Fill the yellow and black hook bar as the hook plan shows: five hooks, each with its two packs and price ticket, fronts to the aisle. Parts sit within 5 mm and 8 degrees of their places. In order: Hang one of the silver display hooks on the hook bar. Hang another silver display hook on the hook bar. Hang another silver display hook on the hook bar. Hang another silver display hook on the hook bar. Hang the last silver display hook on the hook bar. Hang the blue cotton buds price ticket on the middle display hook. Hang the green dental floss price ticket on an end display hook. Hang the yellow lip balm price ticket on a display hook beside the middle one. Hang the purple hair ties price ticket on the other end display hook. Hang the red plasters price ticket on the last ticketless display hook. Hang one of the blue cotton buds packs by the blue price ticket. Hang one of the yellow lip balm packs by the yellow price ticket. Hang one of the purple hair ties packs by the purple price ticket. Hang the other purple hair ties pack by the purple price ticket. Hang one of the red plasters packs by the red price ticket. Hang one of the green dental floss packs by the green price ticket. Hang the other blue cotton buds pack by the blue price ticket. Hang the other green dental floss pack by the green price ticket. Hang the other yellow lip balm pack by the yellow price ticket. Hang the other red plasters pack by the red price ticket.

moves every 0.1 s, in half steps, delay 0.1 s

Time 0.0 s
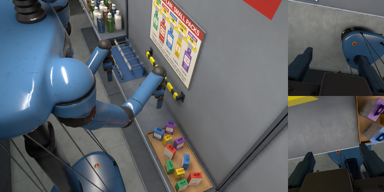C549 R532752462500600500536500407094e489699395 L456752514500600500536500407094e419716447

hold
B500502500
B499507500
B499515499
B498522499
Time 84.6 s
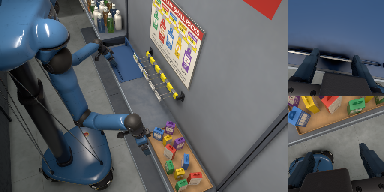C549 R517750390528596507525500403094e436731416 L458793596546587519539500408064e386732519

hold
hold
L500498500
L500490500
L499480498
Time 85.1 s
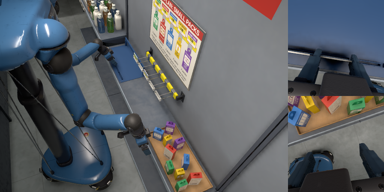C549 R517750390528596507525500403094e436731416 L458792596546587519539500408059e386732519

L504466490
L512456476
L525452451499500498500
L534450430
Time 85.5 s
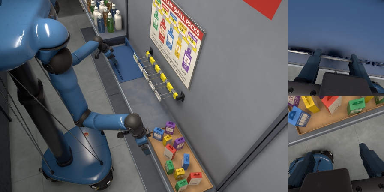C549 R517750390528596507525500403094e436731416 L460784592546587519539500408059e385732518

L541450419497500499500
L543452416497500497500
L543454416497500497500
L542454418
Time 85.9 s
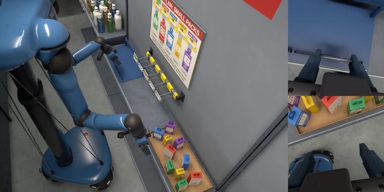C549 R517750390528596507525500403094e436731416 L469773574547586519539499408059e379731514

L542452418497502497500
L543452416
L543452414
L543452416496500500500
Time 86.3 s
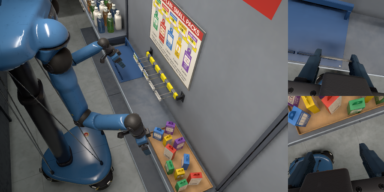C549 R517750390528596507525500403094e436731416 L478763555548586518539497408059e376731517

L544454417495500498500
L544454417
L543452416497502499500
L543450416497502499500
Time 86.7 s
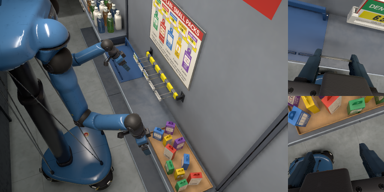C549 R517750390528596507525500403094e436731416 L487752537549586516539495408059e383732521

L543452416497500499500
L543452416497500499500
L543452416497502499500
L542452416497502497500
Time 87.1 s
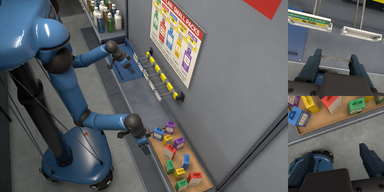C549 R517750390528596507525500403094e436731416 L496741518550585515539493408059e397731521

L542452416
L542452416497500499500
L542452418
L542454418497500499500
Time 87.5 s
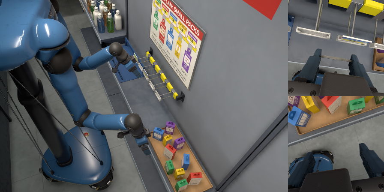C549 R517750390528596507525500403094e436731416 L505731499551585514539491408059e412728514

L545460424
L548466433497500499500
L554478446
L555490460
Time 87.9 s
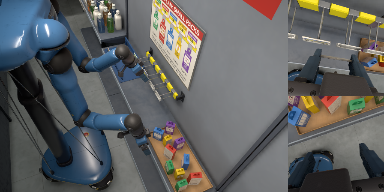C549 R517750390528596507525500403094e436731416 L516723483551585513539490409059e427721504

L545496473499502498500
L530498484
L512500493
hold
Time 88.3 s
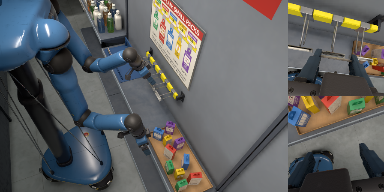C549 R517751390528596507525500403094e436731416 L525722477552585512539490408059e434716499

hold
hold
L503506503
L506512504
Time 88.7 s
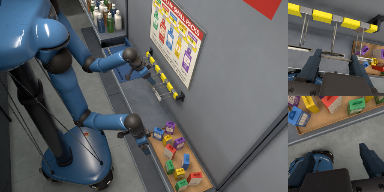C549 R517750390528596507525500403094e436731416 L525722477552585512538489408059e434716499

L506514504
L503514503
L503512503
L503508503
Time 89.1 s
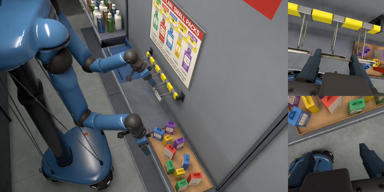C549 R517750390528596507525500403094e436731416 L526725478552585512538490408059e434717500

L500504506
L497504510
L498508505505500502500
L500514500510500504500
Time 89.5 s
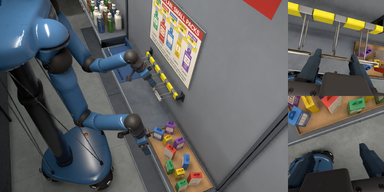C549 R517750390528596507525500403094e436731416 L526727479552585512538490408059e433717501

L501516497513498506500
L500516496513498506500
L500510496508500503500
L499502498
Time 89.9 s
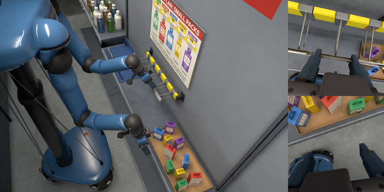C549 R517751390528596507525500403094e436731416 L526730478548585520539500408059e434716499

hold
hold
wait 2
L500500500500500500510
hold
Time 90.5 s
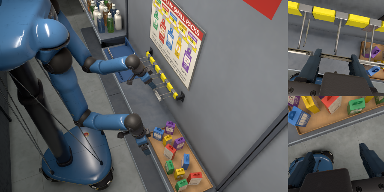C549 R517750390528596507525500403094e436731416 L526730478548585520539500408059e434716499

hold
hold
hold
hold
L495494498
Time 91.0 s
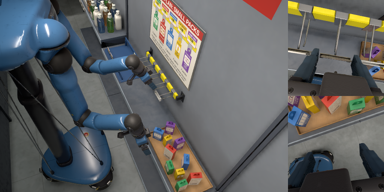C549 R517750390528596507525500403094e436731416 L526730478548585520539500408069e434716499

L488486496
L476476495
L462466496
L451472511
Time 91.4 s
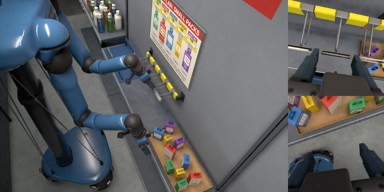C549 R517751390528596507525500403094e436731416 L523727478548585520539500408069e433716498

L442490538
L441512563
L448528579
L455536585
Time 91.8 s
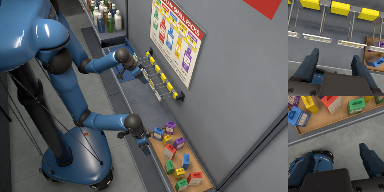C549 R517751390528596507525500403094e436731416 L511725485549585520539500408069e425722503

L457538586
L457538586501500502500
L455538587
L457538584
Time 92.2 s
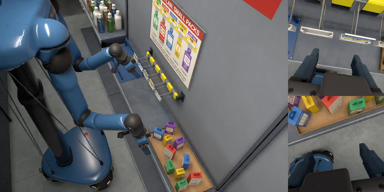C549 R517750390528596507525500403094e436731416 L502733504548585520539500408069e411728514

L457538584
L458538588
L458538588
L457538586
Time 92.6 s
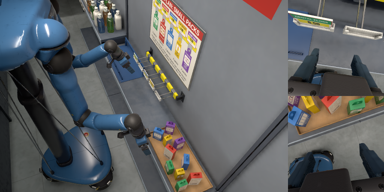C549 R517750390528596507525500403094e436731416 L492742524548586520538500408069e396732521

L457538584
L457538584501498502500
L457538586
L457538586
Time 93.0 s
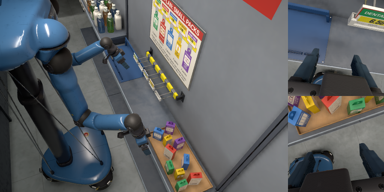C549 R517750390528596507525500403094e436731416 L483750543547586520539500408069e383732521

L457538586500500500500
L457538586
L455538587
L457538586
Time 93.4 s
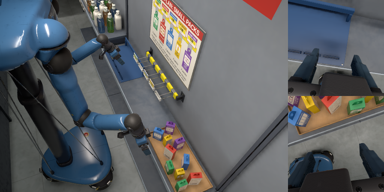C549 R517750390528596507525500403094e436731416 L474759562547586519539499408069e377731517

L458538588
L458538588501500502500
L459538586
L457538586
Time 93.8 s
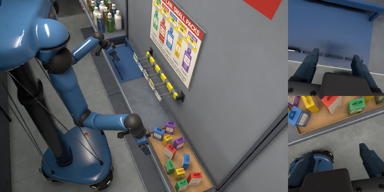C549 R517750390528596507525500403094e436731416 L464768582547586519538499408069e381731515

L458538588501498502500
L457538586
L459536586
L465530573501500502500
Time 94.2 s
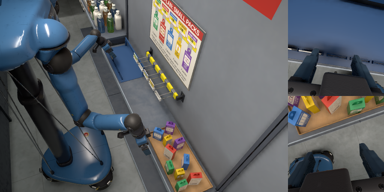C549 R517750390528596507525500403094e436731416 L455776601547586519539499408069e387732521

L475522551
L486512529
hold
hold
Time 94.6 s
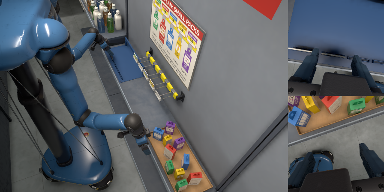C549 R517750390528596507525500403094e436731416 L449781613546587519539500408069e391732529

hold
L500500500
hold
L501508502
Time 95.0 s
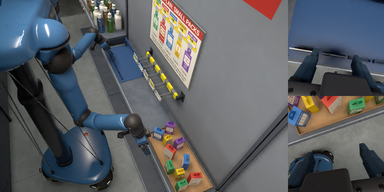C549 R517750390528596507525500403094e436731416 L449781613546587519539500408069e391732529

L501516502
L503528501
L503536501
L503536501
